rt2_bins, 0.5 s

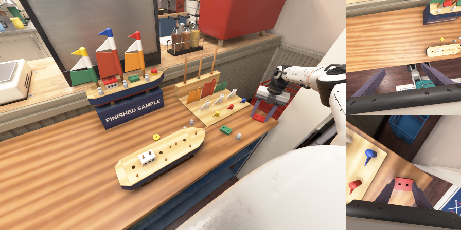R 353 -735 4, 0 0 -100, -91 -41 0, 59. L 433 270 517, 0 0 -100, 0 -100 0, 128. Base. Head -32 44. Camera 139 -44 548, 61 -38 -69, -53 -85 0

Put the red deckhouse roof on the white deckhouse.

0 125 146 151 128 128 139 157 128 128 128 128 128 128 0 128 128 128 128 128
